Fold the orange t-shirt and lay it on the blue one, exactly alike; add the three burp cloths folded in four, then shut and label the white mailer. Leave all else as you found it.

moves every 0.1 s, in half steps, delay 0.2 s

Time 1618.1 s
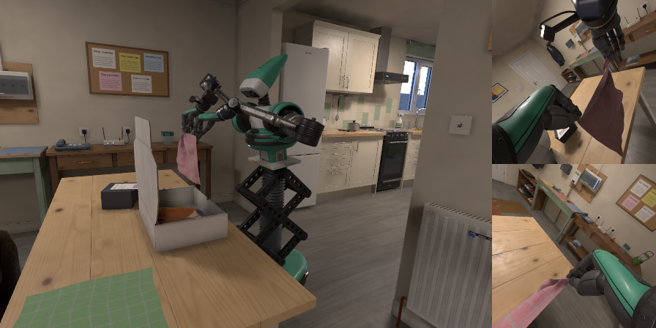C512 R421534605480598501418483555000t514548622i522552626m505548625r488547622l472549609e442469672 L447534557461592510589540478000t513452624i522449626m504452626r487453622l472451609e557522503

R515510509 L516510505
R511510509 L514508504499498497500
R506506506 L508506502499498497500
hold
hold
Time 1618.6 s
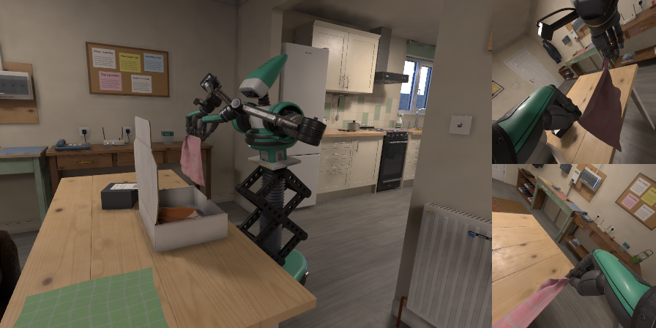C512 R425536607480598501418483555000t514548622i522552626m505548625r488547622l472549609e443468673 L451536559465593509591536478000t513452624i522449626m504452626r487453622l472451609e558521503

hold
L499500497498500499500
hold
hold
hold
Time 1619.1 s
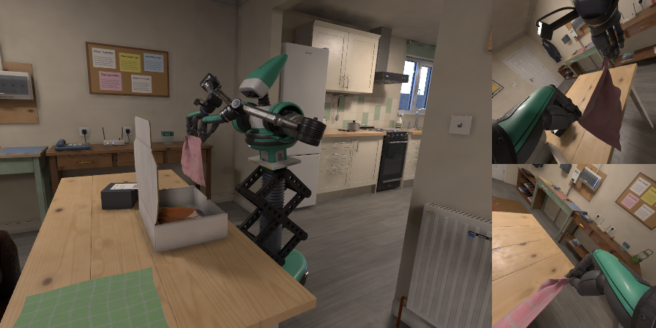C512 R425537607480598501418483555000t514548622i522552626m505548625r488547622l472549609e443469673 L451537559466594508591535478000t513452624i522449626m504452626r487453622l472451609e558521503

hold
hold
hold
hold
R499500502500502496500
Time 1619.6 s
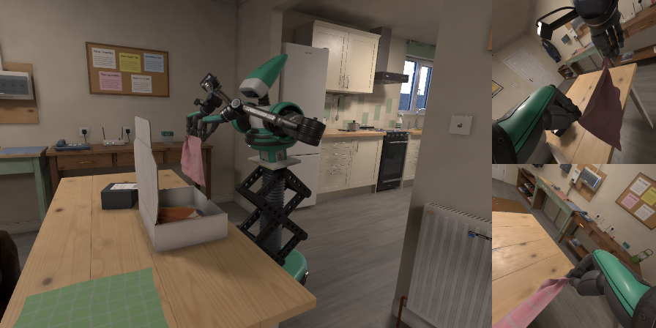C512 R425537607480598501418483555000t514548622i522552626m505548625r488547622l472549609e443469673 L451537559466594508591535478000t513452624i522449626m504452626r487453622l472451609e558521503

R497500501499506490500
R497500501499510486500
R497500501499510486500
R496498500498510485500
R496498500499512483500
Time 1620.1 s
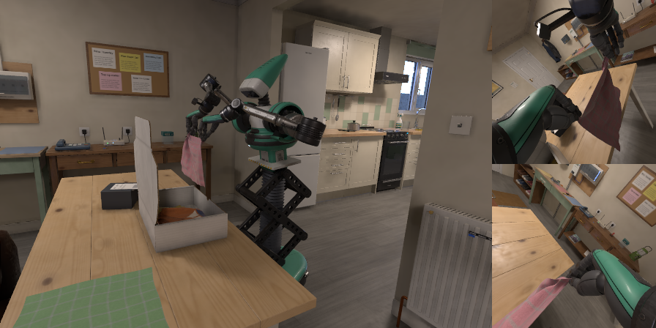C512 R425537607486599501420488558000t514548622i522552626m505548625r488547622l472549609e442470673 L451537559466594508591535478000t513452624i522449626m504452626r487453622l472451609e558521503

R497500501500512481500
R497500501498512480500e502498501
R496500500498514480500e510488499
R496498500498514480500 L501498498
R497500501496514479500
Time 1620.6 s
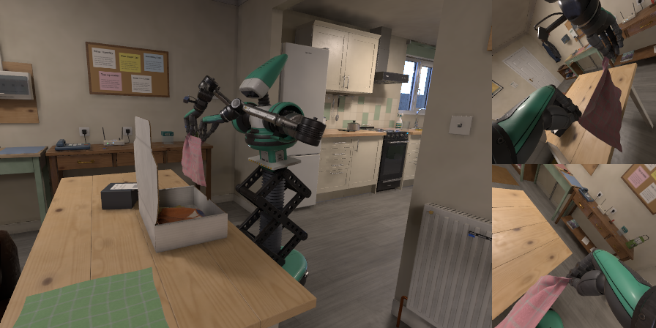C512 R425537607502600500425502567000t514548622i522552626m505548625r488547622l472549609e440471674 L451537559466594508591535478000t513452624i522449626m504452626r487453622l472451609e558521503

R497500501497516477500
R496500500499516478500
R496500500498514480500
R497500501496514479500
R497500501497514477500
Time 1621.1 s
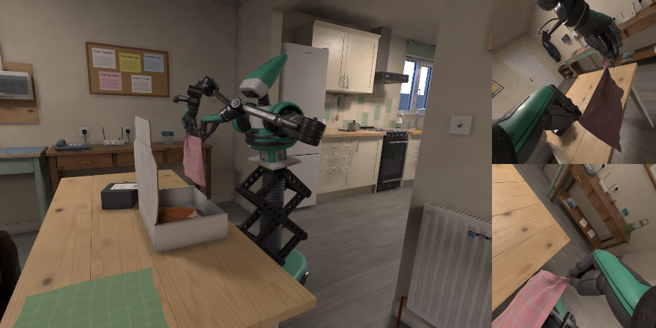C512 R425537607522598496438517576000t514548622i522553626m505548625r488547622l472549609e439473673 L451537559466594508591535478000t513452624i522449626m504452626r487453622l472451609e558521503

R497500501497514477500
R497500501498514480500 L500500500
R497502501497512482500
R500502500497512482500
R500500500497512482500
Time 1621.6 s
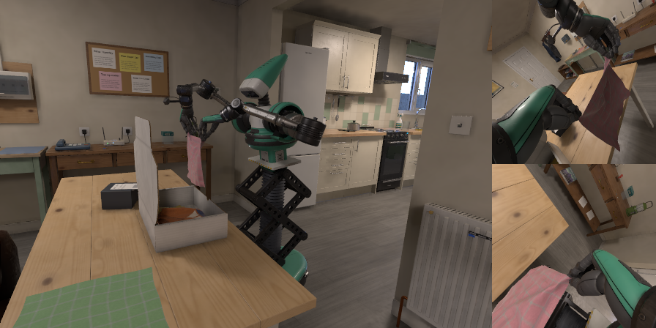C512 R425537607540591489453531583000t514548622i523553626m505548625r488547622l472549609e436477674 L451537559466594508591534478000t513452624i522449626m504452626r487453622l472451609e558521503

R497500501499512483500
R497500501499510483500
R499502502499510486500
R499500502498510487500
R500500500497508489500
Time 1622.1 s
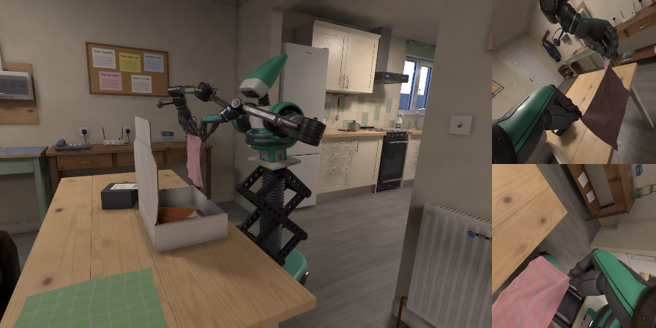C512 R425537607553583482468539586000t514548622i523553626m505548625r488547622l472549609e434481674 L451537559466594508591534478000t513452624i522449626m504452626r487453622l472451609e558521503

R500500500500504493500e501498498
hold
hold
hold
hold
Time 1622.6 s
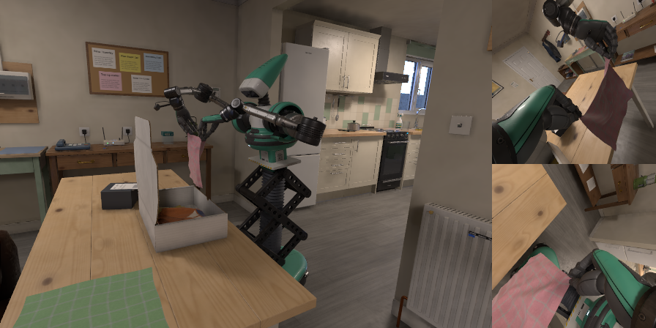C512 R425537607558578478476542588000t514548622i523553626m505548625r488547622l472549609e433482674 L451537559466594508591535478000t513452624i522449626m504452626r487453622l472451609e558521503

hold
hold
hold
hold
hold
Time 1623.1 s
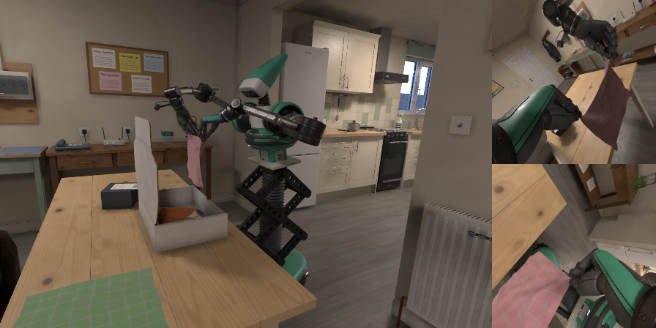C512 R425537607558578478476542588000t514548622i523553626m505548625r488547622l472549609e433482674 L451537559466594508591534478000t513452624i522449626m504452626r487453622l472451609e558521503

hold
hold
hold
hold
hold
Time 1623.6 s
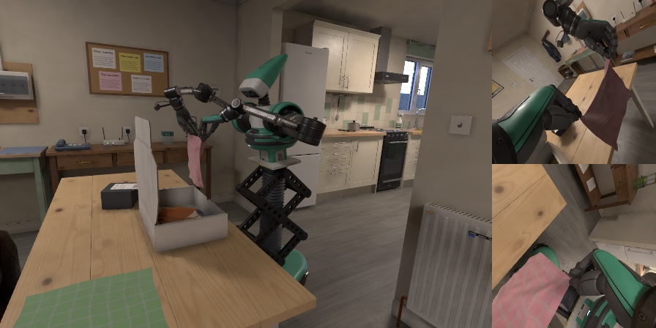C512 R425537607558578478476542588000t514548622i523553626m505548625r488547622l472549609e433482674 L451537559466594508591534478000t513452624i522449626m504452626r487453622l472451609e558521503

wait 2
R502506501 L502502501
R503514499 L502506501
R503518499 L502510501
R502518501 L502512501
R500520500 L502512501
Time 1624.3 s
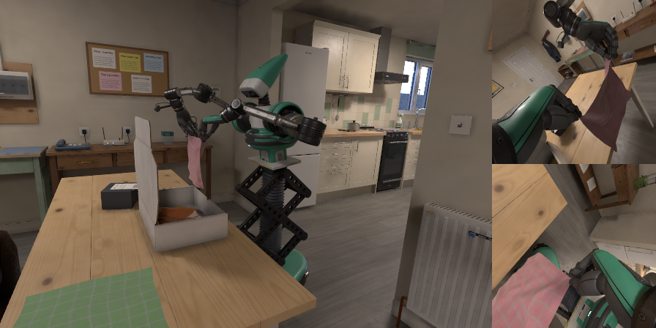C512 R426539606558578478476542588000t514548622i523553626m505548625r488547622l472549609e433483674 L451538559466594508591535478000t513452624i522449626m504452626r487453622l472451609e558521504

R500520500 L501512503
R502522501 L499516502
R502522501497500501500 L500518500
R500524500 L500520500
R500526500500502500500 L502522501
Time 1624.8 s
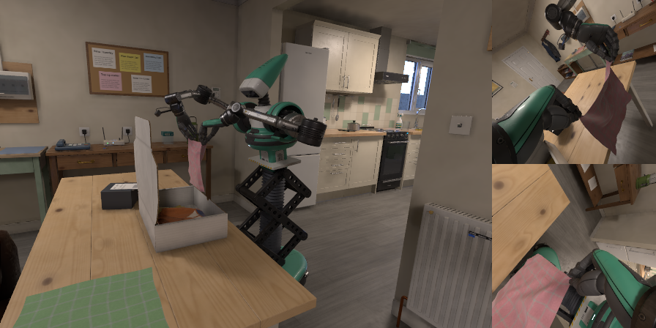C512 R426545607558578478476542588000t514548622i523553626m505548625r488547622l472549609e432485674 L451542559466594508591534478000t513452624i522449626m504452626r487453622l472451609e559522504

R498526499 L500524500500502500500
R497524498500500500500 L497524498
R493514496499500502500 L491516495
R488506493500500504500 L486506492
R479500488499500506500 L479502488
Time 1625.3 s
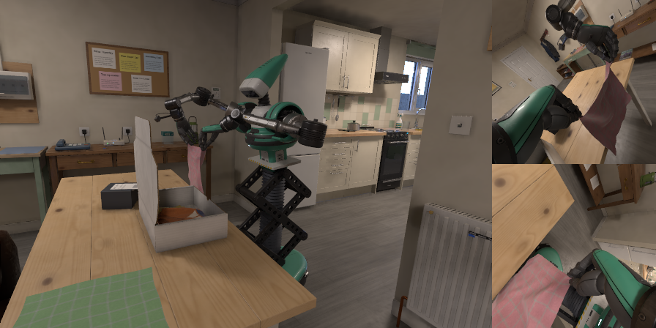C512 R425552606558578477477543587000t514548622i523553626m505548625r488547622l472549609e430488674 L451548559467594508591534477000t513452624i522449626m504452626r487453622l472451609e560523504

R474500484499500506500 L473502486
R470500484499500506500 L470502484e476502497
R470502484500500507500 L471502482
R474504484499500509500e505494480 L472502485
R476506485498500511500 L473506486
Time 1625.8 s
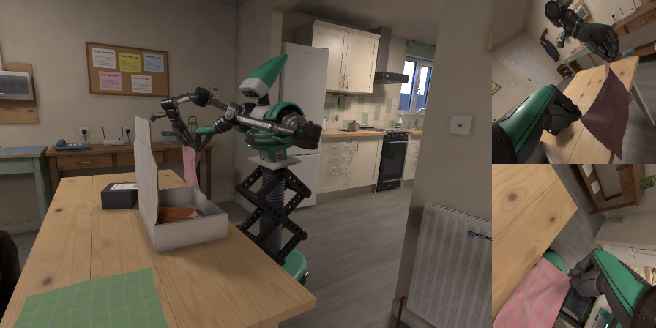C512 R418552602553581477474542587000t514548622i523553626m505548625r488547622l472549609e430489670 L444549555467594508591534477000t513452624i522449626m504452626r487453622l472451609e555525503

R475510487498500511500 L476512485
R477512488498500511500 L476514485
R478514487498500511500 L477516488
R479516488498500511500 L477516488
R480516490498500511500 L478516489
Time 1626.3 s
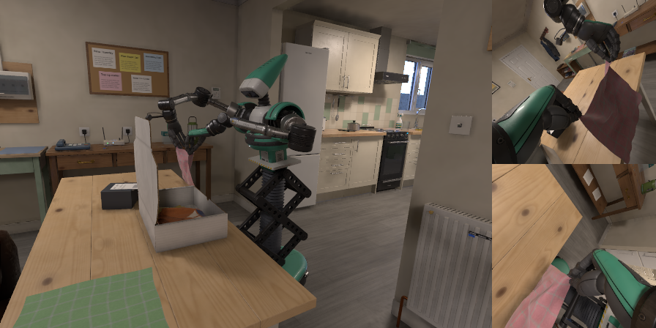C512 R411555599546586476470540586000t514548622i522553626m505548625r488547622l472549609e430489666 L437552551467594508591534477000t513452624i522449626m504452626r487453622l472451609e550527503

R480516490497500510500 L479516488
R481518489498498511500 L479518488
R481518489498500511500 L481518489
R483518490498500511500 L483518490
R485518491498500511500 L482518491
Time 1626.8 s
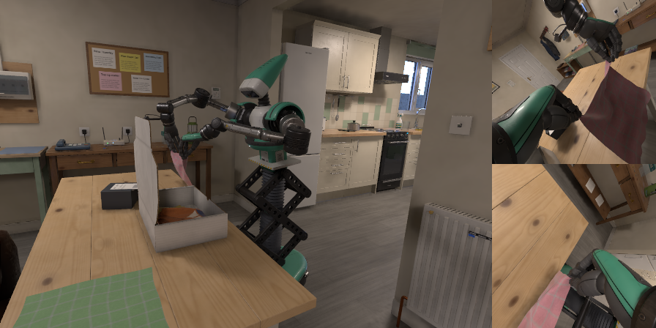C512 R405560595538589475466539586000t514548622i522552626m505548625r488547622l472549609e430490662 L431557548467594508591534477000t513452624i522449626m504452626r487453622l472451609e546530504

R484518492499500509500 L484518492
R484518492498500508500 L485518491
R485518491498500508500 L485518491
R486516492499500506500 L485518491
R488516493499500506500 L486518492
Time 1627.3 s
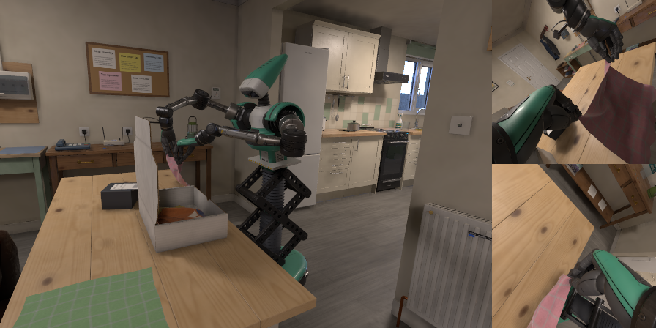C512 R400565593530591473463537585000t514548622i522552626m505548625r488547622l472549609e430493660 L426562546467594508591534477000t513452624i522449626m504452626r487453622l472451609e542532504

R488516493499500506500 L487516494
R488516493499500506500 L488516493
R489516495500500507500e503500490 L488516493
R489514495500500507500 L490514494
R490512494499500506500 L490514497
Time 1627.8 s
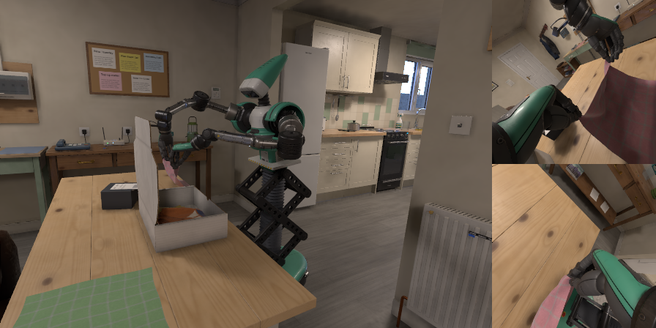C512 R397570591526593473461536585000t514548622i522552626m505548625r488547622l472549609e430495658 L422567544467594508591534477000t513452624i522449626m504452626r487453622l472451609e540535505

R493514496500500504500 L491512495
R493512496500500504500 L491512495
hold
R498500499499500502500
hold
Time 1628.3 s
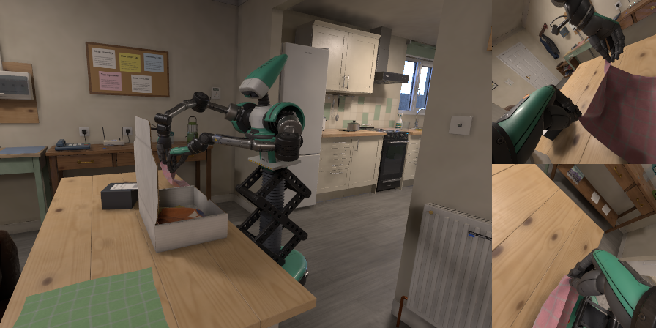C512 R394574589521594472459534584000t514548622i522552626m505548625r488547622l472549609e430496655 L419571542467594508591534477000t513452624i522449626m504452626r487453622l472451609e538536506

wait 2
L500500500
R500502500 L498502499500498500500
R498504499499500502500 L497504498501496503500
R497506498 L495508497501494505500e502500501
R494508499498502503500 L493510496500494507500
R493510496 L491510495500492507500
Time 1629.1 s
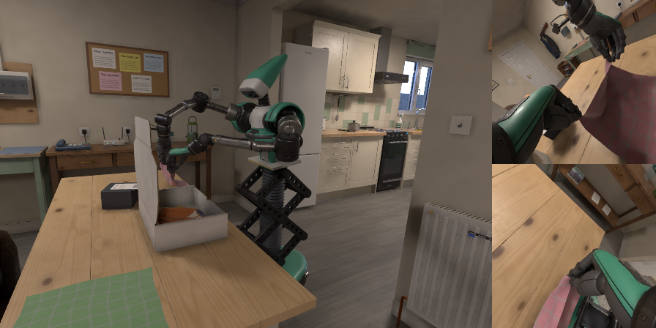C512 R394574589520594472459534584000t514548622i522552626m505548625r488547622l472549609e430496655 L419571542466594508591535478000t513452624i522449626m504452626r487453622l472451609e538537506

R493512496498502503500 L492514498500492507500
R492510498497502505500e495512501 L490514497502492508500
R492510498499502506500e495514504 L491514495501490510500
R490512497497502505500e495516501 L491514495501490510500
R491512495497502505500 L490516497501490510500
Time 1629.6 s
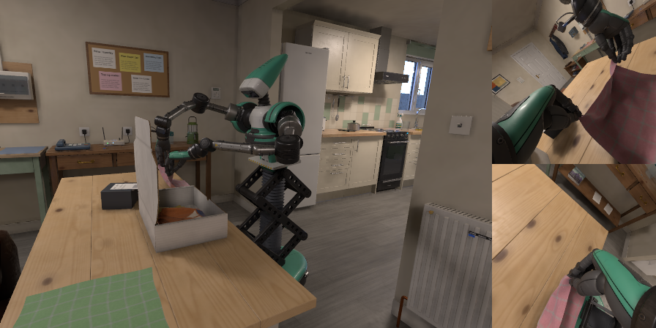C512 R392577588517594470459535584000t514548622i522552626m505548625r488547622l472549609e429498655 L416574541459591507590542485000t513452624i522449626m504452626r487453622l472451609e538540507

R490512494497502505500 L490516494501490510500
R491514495499502506500 L489518495500490512500
R491516495499502506500 L490518494500488512500
R491516495497502505500 L490520497499486513500
R489516495497502505500 L491520495498486515500
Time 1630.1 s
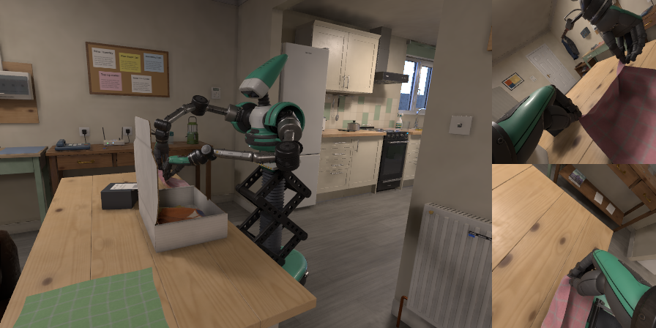C512 R389581587512594468459534584000t514548622i522552626m505548625r488547622l472549609e429501654 L413579539450586503586550494000t513452624i522449626m504452626r487453622l472451609e539547510

R489518495497502505500 L490522497501488514500
R490518494497502505500 L490520497501488514500
R491516495498502508500 L490520497498486515500
R490514494498502508500 L490518497498486515500
R490514494497502505500 L489516495499488513500
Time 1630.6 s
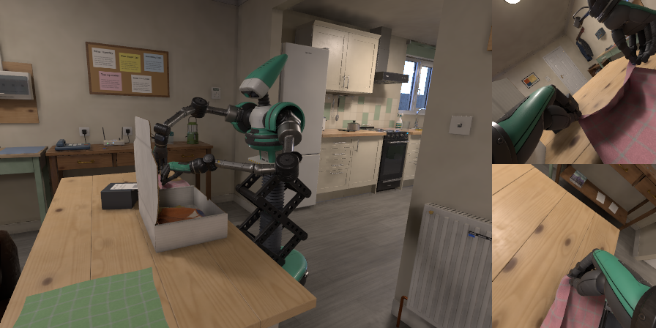C512 R386586585507593465459535584000t514548622i522552626m505548625r488547622l472549609e428504653 L410584538439579497579561504000t513452624i522449626m504452626r487453622l472451609e541561517

R489514495497504505500 L489516495497488512500
R487512494497504505500 L489516495498488511500e496536542
R488510493497502505500 L489512495498490511500e492532540
R488508493497502505500e498516499 L487510494497490510500e493532543
R490508494499502506500e497520501 L489512495498490508500e491532546
